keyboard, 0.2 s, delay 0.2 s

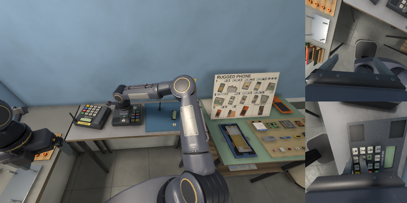R -157 647 467, 0 100 0, -4 0 100, 20. L -333 413 144, 0 100 0, 93 0 35, 110. Base. Camera 702, 0 72 69, 100 0 0

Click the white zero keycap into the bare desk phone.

R> r5
